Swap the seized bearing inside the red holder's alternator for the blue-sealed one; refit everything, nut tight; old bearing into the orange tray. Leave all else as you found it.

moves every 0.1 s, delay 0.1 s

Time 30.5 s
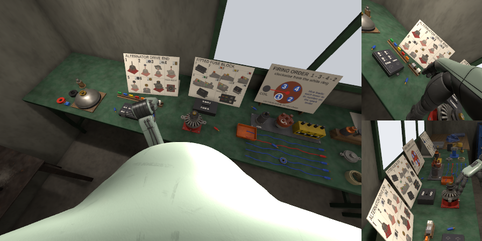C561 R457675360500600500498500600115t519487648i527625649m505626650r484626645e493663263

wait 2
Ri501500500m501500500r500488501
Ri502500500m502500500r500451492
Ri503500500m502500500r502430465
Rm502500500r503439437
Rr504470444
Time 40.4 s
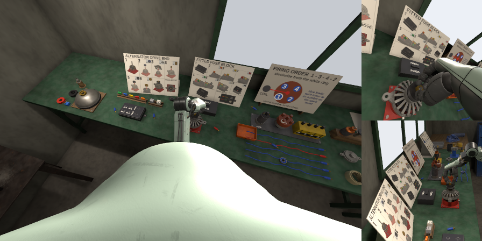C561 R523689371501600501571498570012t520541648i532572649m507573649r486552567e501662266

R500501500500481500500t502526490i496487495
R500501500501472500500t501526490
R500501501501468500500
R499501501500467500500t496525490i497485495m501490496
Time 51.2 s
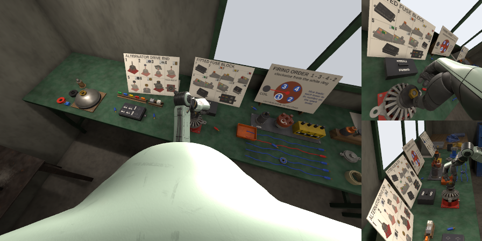C561 R530688371502600501589498545039t518525649i531582649m508583650r487549580e502661272

R507499506t503508499
R505499508t504509499
R502500509t506508499
R500500509
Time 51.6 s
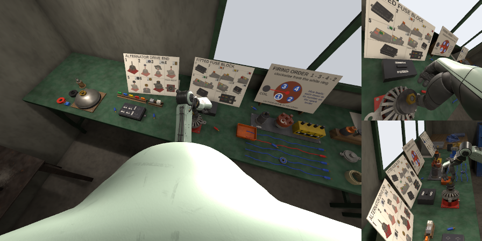C561 R533688373502600501589498545032t516532648i531582649m508583650r487549580e502660274

R498500510t507501500
R495501509t506497501
R493501507t505495502
R492501505t503492502
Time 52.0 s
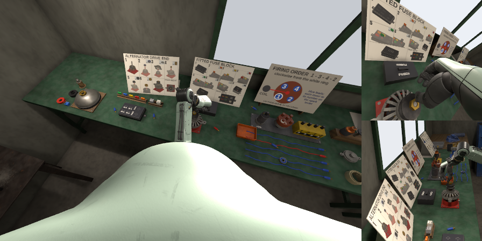C561 R532688376502600501589498545025t521538647i531582649m508583650r487549580e502659277

R492501503t502490502
R491501501t500489502
R491502499t498488502
R491502497t496488502
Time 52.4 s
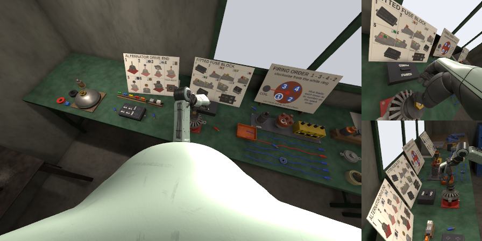C561 R529688378502600501589497545030t525534648i531582649m508583650r487549580e501659278

R492502495t494489501
R494501493t493492501
R496500492t493496500
R497500491t494499500
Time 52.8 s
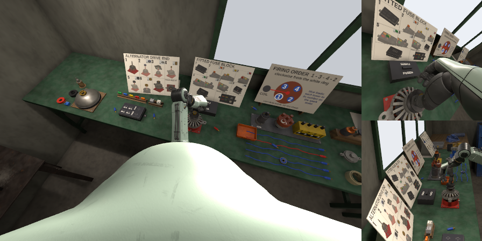C561 R526688376502600501589497545040t522524650i531582649m508583650r487549580e501659277

R494501489t495502499
R490502488t498504499
R493501492t501505499
Rt502505499
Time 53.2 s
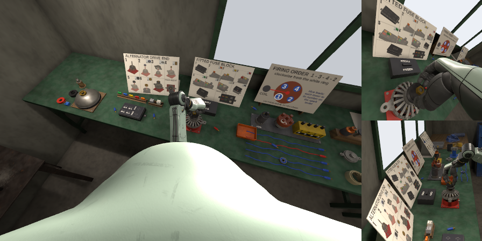C561 R523688372502600501589497545038t517525649i531582649m508583650r487549580e500661273

R500500500t502504500
hold
Rm500499500
R499499500500502500500t501503500i500497500m500496500
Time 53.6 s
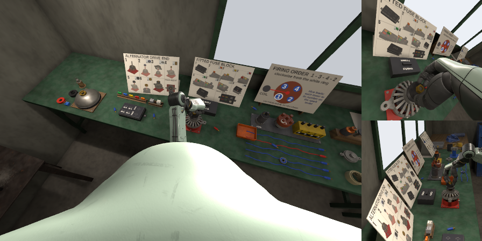C561 R523688371502600501589498545034t519530649i531582649m508583650r487549580e500661272

R499499500500505500500t501505500
Rt500505500i500497500m500496500
Rt500505500i500497500m500496500
Rt500504500i500497500m500496500
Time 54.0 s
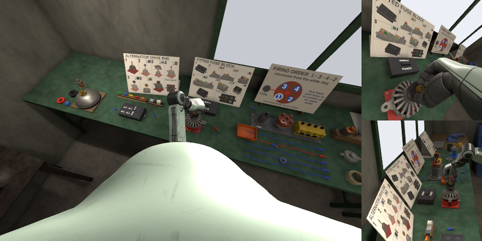C561 R523688371502600501591497541025t519534649i531579649m508578650r487549580e500660273

Rt500504500i500497500m501496500
Rt500504500i500497500m501496500
Rt500504500i500496500m501500500
Rt500501499i500501500m500499499
Rt500507498i499499500m499496499r500500499
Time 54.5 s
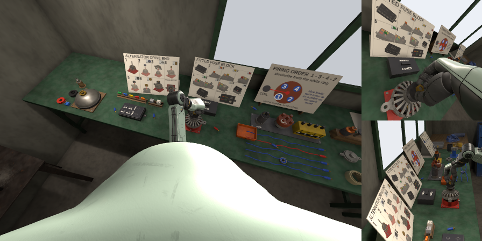C561 R523688371502600501591498541018t520539649i531575650m509575650r487549580e499660273

Rt501511497i499496499m499494498r500500496
Rt501508498i499496499m499495499
R500500500500496500500t501509497i499496498m500495498r500500496
R500500500500490500500t501509497i499495498r500500497
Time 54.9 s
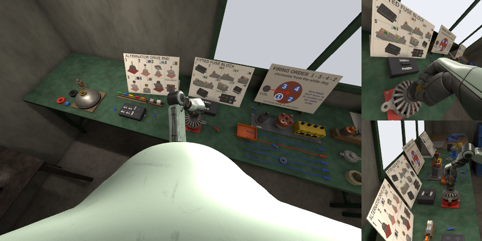C561 R523688371502600501591498542016t520540648i531576650m508574650r487549576e500660273

R500499500500479500500r500500497
R500499500500469500500r500500497
R500498500501465500500t501510497r500501497
R500497500501466501500t501512497i499494499m500494498r500501497
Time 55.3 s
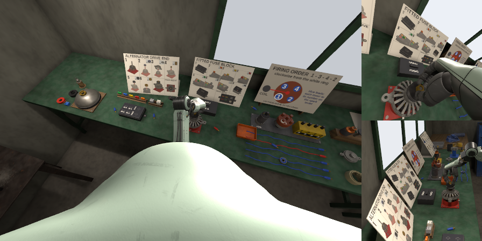C561 R523688371502600501569498572015t520540648i531576649m508573650r487549572e501662267

R500497500500467501500t501513496i499493498m500494497r500501497
R500497500500470500500t501514496m500493497r500501497
R500498501501482500500
Rr500502499
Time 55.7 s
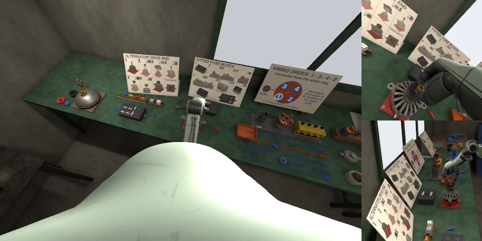C561 R523687371501600502529498596015t519541648i531575649m508573649r487550568e504663262

hold
hold
R500489500
R501478499
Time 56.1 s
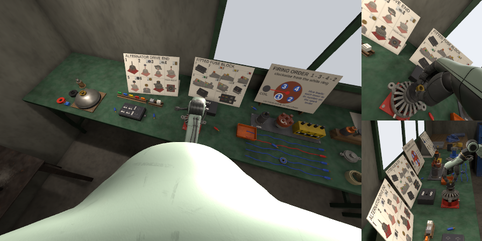C561 R523686371501600502527498596015t518541648i531575649m508573649r487552568e504663262

R509476492
R518481483t503512496m500496498r500500499
R528490474t503510497i499494499m500497499
R535498469t503512496i499494498m500496498
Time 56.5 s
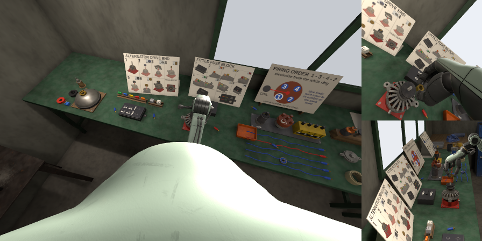C561 R531677364501600503527497596014t519541648i531576649m508572649r487552567e506663261

R536501467t502513496i498492498m500495498
R535503468
R531508471
R528514475
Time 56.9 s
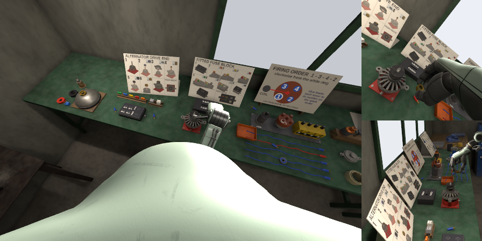C561 R546679350500600503527497596014t519541648i530576650m508572649r487552567e505664253

R523520480
R518526484
R512533488
R508538492
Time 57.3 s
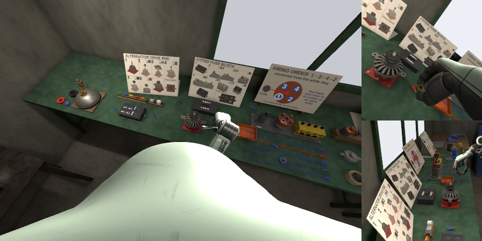C561 R554688343500600503527498596014t519541648i530576650m508572649r487552567e503664248

R504544496
R502548499
R500549500
R499546500
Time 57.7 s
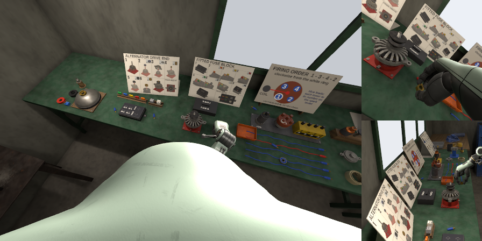C561 R556708341500600502527498596014t519541648i530576650m508572649r487552567e500665244

R499537500
R499527500
R499519500
R500513500
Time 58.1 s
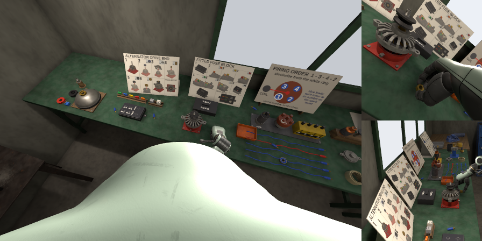C561 R556723341500600502527498596014t519541648i530576650m508572649r487552567e499664242

R500507500
hold
hold
Rt501506498i500495498m500498499
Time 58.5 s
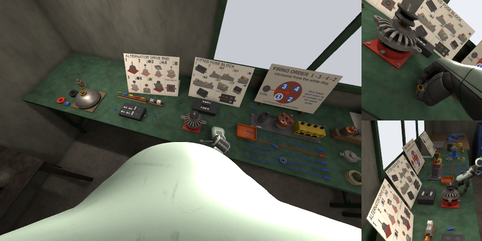C561 R556725342501600502528498596014t520541648i530576650m508572649r487552567e499665243

R500502500t501500500i500499500m500499500
Rt500499500i500501500m500501500
Rt500499500
R499501499t500499500i499501500m500501500
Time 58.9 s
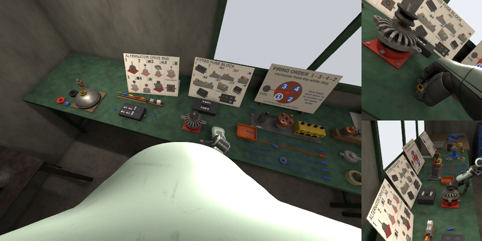C561 R556725342501600502528498596016t520540648i531578650m508573649r487552567e499665242

Rt500498500i500501500m500501500
Rt500493501i500505500m500506500r500500501
R500498500t500486501i500509500m500512500r500498506
R500487500t500480501i500512500m500513501
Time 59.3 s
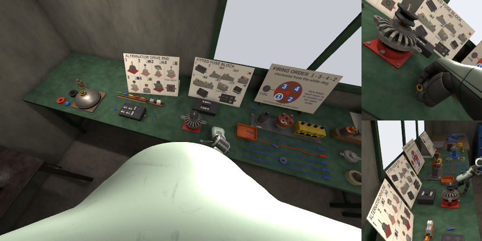C561 R556725342501600502528498596022t520538648i531581650m508577649r487552567e499664242

R500474500t500482501i500511500m500512501r500499506
R500462500t500488500i500510500m500510500r500499506
R500453500t500491500i500510500m500511500r500499506
R499449501t500492500i500511500m500511500r500498505
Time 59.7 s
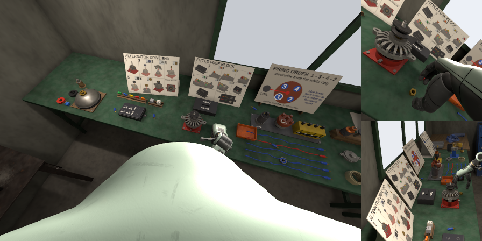C561 R556712341501600503528497596057t520518649i530595650m508592650r487550576e499664242

R498450503t500490500i500511500m500511500
R494455507t500491500i500509500m500510500
R489461511i500505500
R483469516i500501500m500503500
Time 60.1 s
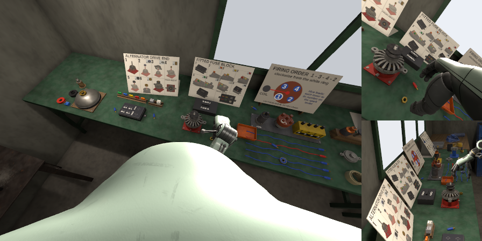C561 R553691343501600503528497596081t519507649i531608650m508606650r487548579e501665246

R479476520
R473484525
R468490530
R464495533
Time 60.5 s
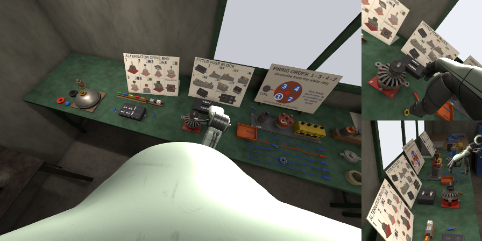C561 R543682353501600502528498596083t519505649i531608650m508607650r487548579e505664252

R462499534
R463502533
R468505529
R480512518
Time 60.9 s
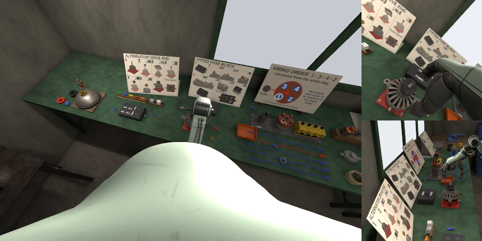C561 R527682368501600502528498596083t519505649i531608650m508607650r487548579e505663261

R493517507
R499513500
hold
hold
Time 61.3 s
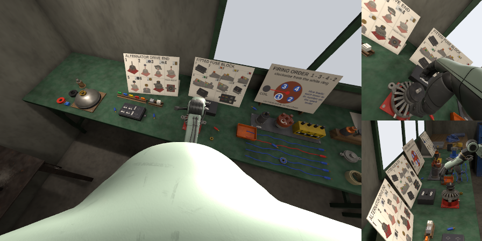C561 R523687371501600502528498596083t519505649i531608650m508607650r487548579e504663262

hold
R501505500t500502500m500498500
R501510500t500505500i500496500m500495500
R501511499t500505500
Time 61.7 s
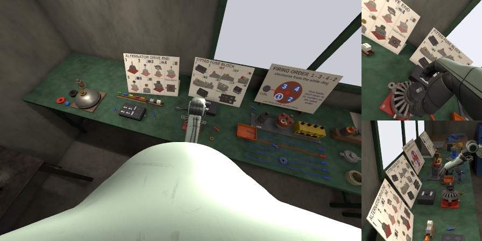C561 R523688371501600502528498596082t520506649i530608650m508606650r487548579e504663261

R500510500t500505500i500496500m500495500
R500509500t500504500i500496500m500495500
R500508500t500504500i500496500m500495500
R500506500t500504500i500496500m500495500
